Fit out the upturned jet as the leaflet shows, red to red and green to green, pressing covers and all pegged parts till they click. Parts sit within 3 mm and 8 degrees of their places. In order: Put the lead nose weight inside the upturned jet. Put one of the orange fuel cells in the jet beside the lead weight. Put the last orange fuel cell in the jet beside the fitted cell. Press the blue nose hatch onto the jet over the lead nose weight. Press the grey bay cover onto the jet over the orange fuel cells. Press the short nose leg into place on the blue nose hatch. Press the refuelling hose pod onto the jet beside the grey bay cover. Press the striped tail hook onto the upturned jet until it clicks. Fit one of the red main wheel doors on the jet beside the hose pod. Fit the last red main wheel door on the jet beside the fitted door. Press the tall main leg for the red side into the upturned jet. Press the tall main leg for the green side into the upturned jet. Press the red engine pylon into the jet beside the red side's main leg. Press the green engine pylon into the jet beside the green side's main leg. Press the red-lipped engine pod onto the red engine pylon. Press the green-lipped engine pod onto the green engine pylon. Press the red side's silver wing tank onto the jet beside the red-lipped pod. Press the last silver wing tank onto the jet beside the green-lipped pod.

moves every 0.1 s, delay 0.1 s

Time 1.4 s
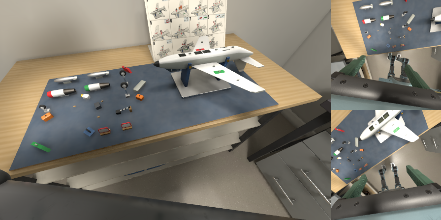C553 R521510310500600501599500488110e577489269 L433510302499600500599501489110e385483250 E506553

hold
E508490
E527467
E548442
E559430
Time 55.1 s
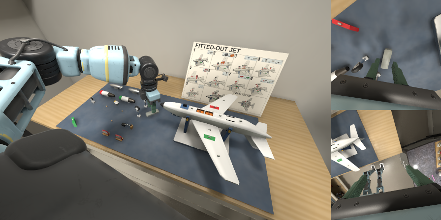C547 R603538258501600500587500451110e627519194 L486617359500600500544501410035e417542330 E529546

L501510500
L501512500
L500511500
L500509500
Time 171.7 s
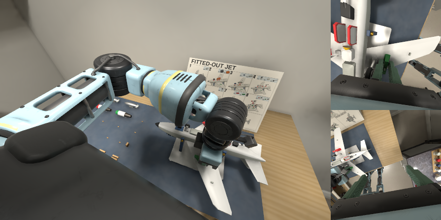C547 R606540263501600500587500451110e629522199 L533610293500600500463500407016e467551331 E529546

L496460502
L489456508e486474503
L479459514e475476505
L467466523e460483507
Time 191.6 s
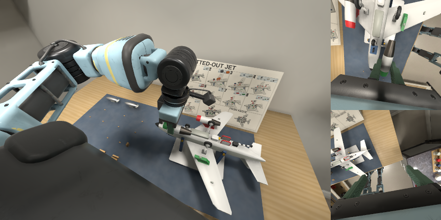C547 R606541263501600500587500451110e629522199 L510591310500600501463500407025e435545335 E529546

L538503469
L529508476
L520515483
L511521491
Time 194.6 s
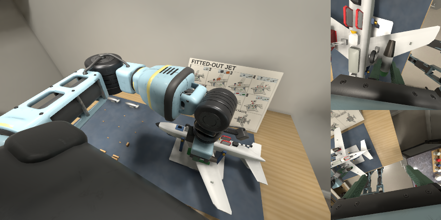C547 R606541264501600501587500451110e629522200 L528606296500600501463501407025e460552333 E529546

L500510500
L500506500
L500501500
L500499500
L500497500
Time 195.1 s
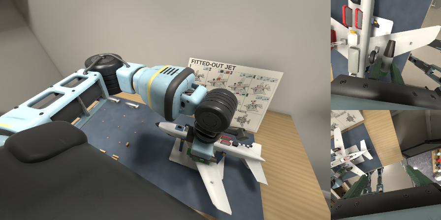C547 R606541264500600500587500451110e629522199 L527606295499600501463501407025e460552333 E529546

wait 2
L500497500
hold
L500497500499500499512
hold
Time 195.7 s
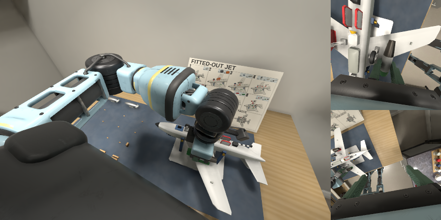C547 R606541263501600501587500451110e629522199 L527606295499600501463501407025e460552333 E529546

hold
hold
hold
hold
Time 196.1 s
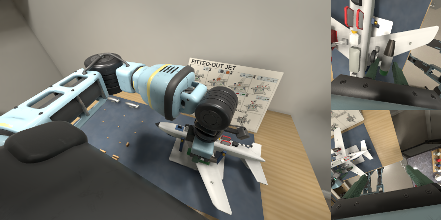C547 R606541264501600500587500451110e629522199 L527605295500600501463500407037e460552333 E529546

hold
L500493500e501492500
L500485500
L500477500
L499475500
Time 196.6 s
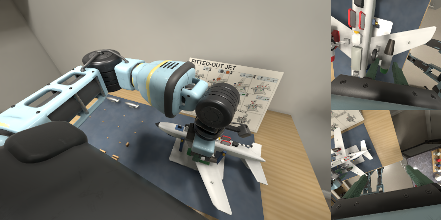C547 R606541263501600500587500451110e629522199 L527602295500600501463500407037e460549333 E529546

L496479504
L490486509
L480492519
L470497529
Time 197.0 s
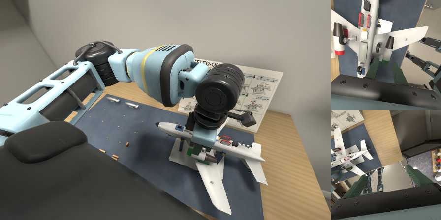C547 R606541264501600501587500451110e629522199 L525593297500600501463500407037e457545334 E529546

L462501536
L457504540e444502500
L455506542e442502496
L456507542e445504492
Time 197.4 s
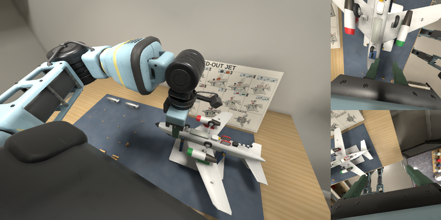C547 R606541264500600501587500451110e629522199 L509593313500600500463500407037e436546335 E529546

L455509542
L455509543
L456510543500500500500
L456510542
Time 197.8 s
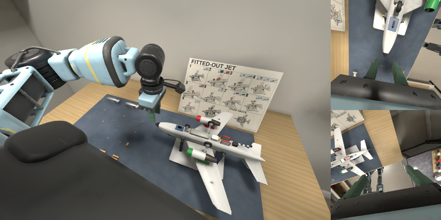C547 R606541264500600501587500451110e629522199 L490597332499600500463500407037e413548331 E529546

L455511542
L455512542e472500485
L456513542
L456513542
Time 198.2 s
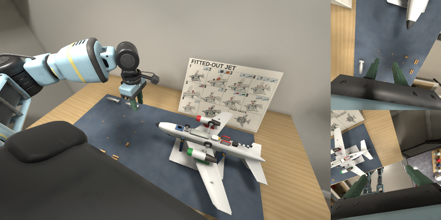C547 R606541263501600501587500451110e629522199 L470602351499600500463500407037e398550324 E529546

L456514542
L456515541501501500500
L457516541
L458517541e501502500
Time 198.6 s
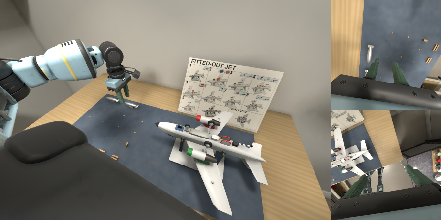C547 R606540263501600501587500451110e629522199 L450608370499600500462500407037e392551320 E529546

L459519541e506502504
L461520539e510505507
L465522534e513508508
L471520530e515508508
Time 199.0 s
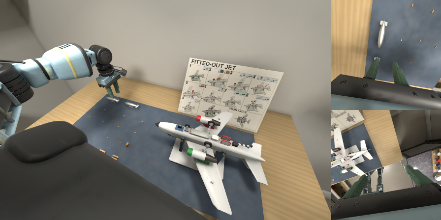C547 R606541263500600500587500451110e629522199 L432616388499600499462499407037e394553321 E529546

L478520523501500500500e516508509
L485519516
L493515510
L497512504
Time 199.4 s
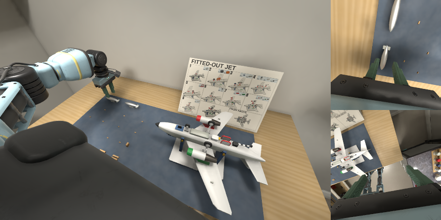C547 R606541264501600501587500451110e629522199 L421625398500600500462500407037e401557325 E529546

L499506501
hold
hold
hold
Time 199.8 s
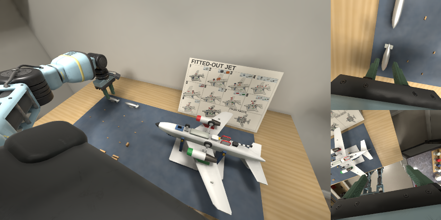C547 R606541264501600500587500451110e629522199 L420628399500600500462500407037e402559325 E529546

hold
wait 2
L500504500
L501508500
L501512500
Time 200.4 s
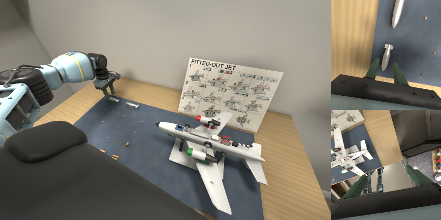C547 R606541264501600501587500451110e629522199 L420629399499600500462500407037e402559325 E529546

L500514500
L500513501
L500510500
L500507500
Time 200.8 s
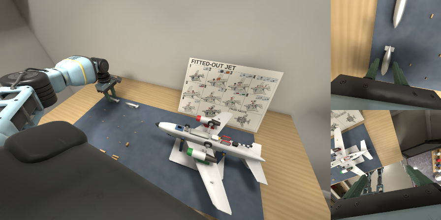C547 R606541264501600500587500451110e629522199 L420635399500600500462500407037e404561326 E529546

L500504500
L500502500
hold
hold
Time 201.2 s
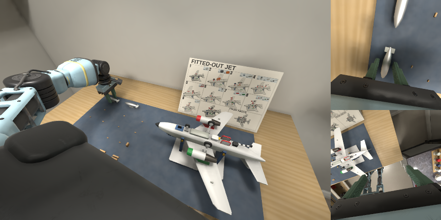C547 R606541264501600501587500451110e629522199 L420637399500600500462500407037e405562326 E529546

hold
L500500500500500500463
hold
hold
hold
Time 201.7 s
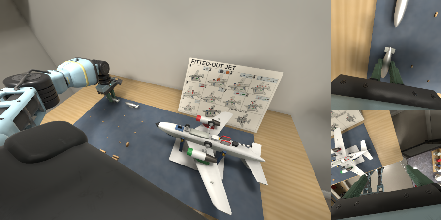C547 R606541264501600500587500451110e629522199 L420637399500600500462500407019e405562326 E529546

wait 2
L500498500
L500495500
L500491500
L502488500
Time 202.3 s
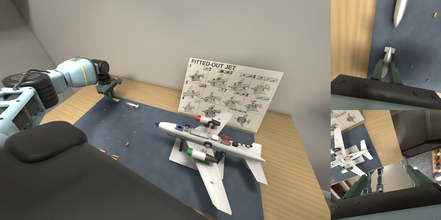C547 R606541264501600500587500451110e629522199 L420636399500600500462500407018e404562326 E529546

L508484497
L517480493
L530478487
L543478482e496489500
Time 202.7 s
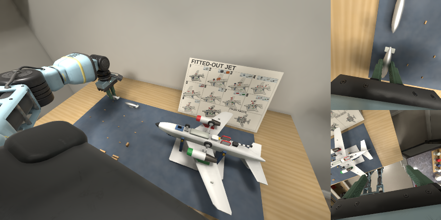C547 R606541264501600500587500451110e629522199 L424629398500600501462500407018e402559325 E529546

L551480479e501490502
L555482477e507493505
L556484477e512495507
L556486477
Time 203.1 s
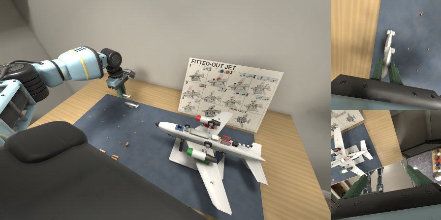C547 R606541263501600500587500451110e629522199 L445619389499600501462501407018e401555325 E529546

L557487476499500500500
L557487477
L556488477e529496512
L556489477e531495511
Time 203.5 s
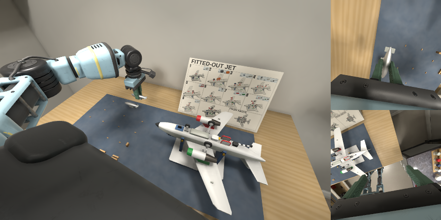C547 R606541263501600500587500451110e629522199 L470613378499600501462500407018e410554330 E529546

L557490476e534497510
L557491476e540498510
L558492477e542498508
L558492477e546498506
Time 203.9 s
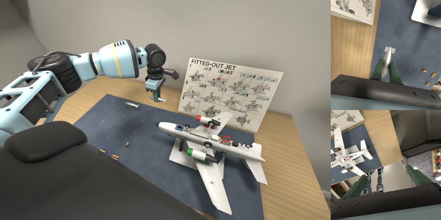C547 R606541263501600500587500451110e629522199 L495609367499600500462500407018e426552334 E529546

L557493477e547498503
L557494477e549497500
L557496476e551498496
L558495476e552498492
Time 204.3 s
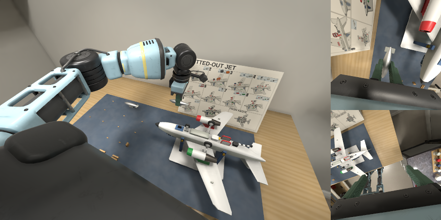C547 R606540263501600500587500451110e629522199 L521606356499600500462500407018e447551335 E529546

L556497477e552498489
L553499478e551499485
L548499481e546499483
L541501483e540500482
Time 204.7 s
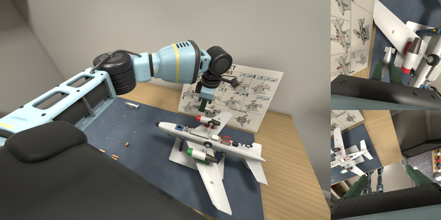C547 R606541263501600500587500451110e629522199 L546604346499600500463500407018e470550330 E529546

L532503486e532501484
L524501491
L513505495
L505507498
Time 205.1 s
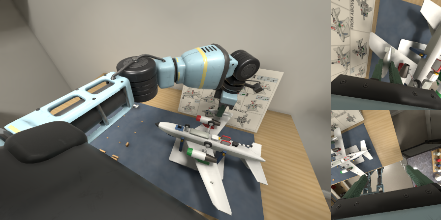C547 R606541263501600500587500451110e629522199 L561605339500600500462500407018e485550322 E529546

L501506500
hold
hold
hold
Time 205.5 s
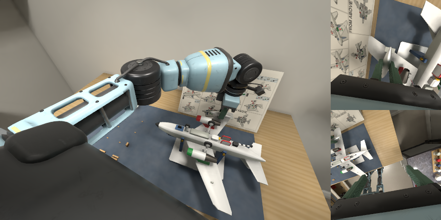C547 R606540263501600501587500451110e629522199 L562607339500600500462500407018e487551321 E529546

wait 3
L499502500500499501500
L499503500
L500504500500499501500
L500504500
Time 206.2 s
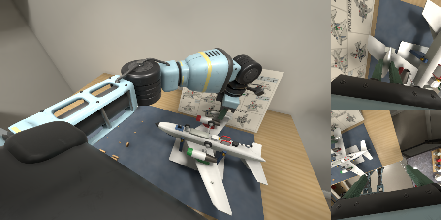C547 R606540263501600500587500451110e629522199 L562608339499600500463500407018e487552321 E529546

L500504500
L500503500
L500503500
L500504500
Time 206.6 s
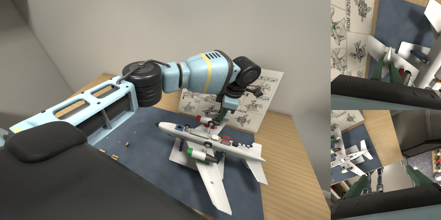C547 R606540263501600500587500451110e629522199 L562609339498600500464500407018e487553321 E529546

hold
L500503500501500500500
hold
hold
L500505500
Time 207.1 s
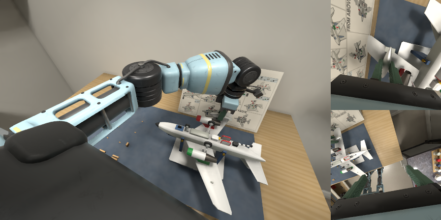C547 R606541263501600500587500451110e629522199 L562609339499600501464500407018e487553321 E529546

L500507500
L500510500
L500512500
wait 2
L500506500
